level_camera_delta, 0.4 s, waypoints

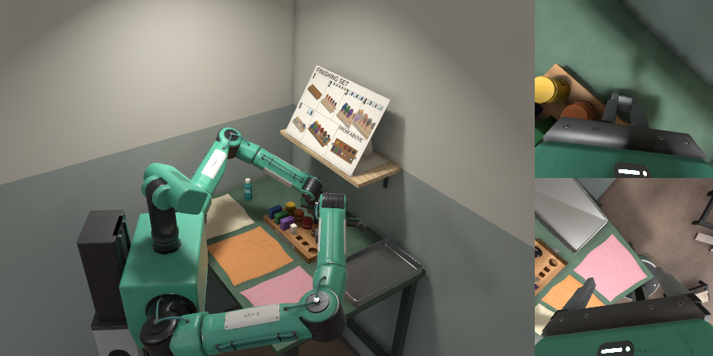R 182 1054 1172, 0 100 0, 5 0 -100, 110. L 201 1267 1693, 19 90 39, 90 0 -43, 22. Base. Camera 1321, -1 54 84, 100 1 0

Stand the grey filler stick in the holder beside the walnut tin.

R500500499500500500500 L496444490501500499496 B500500500
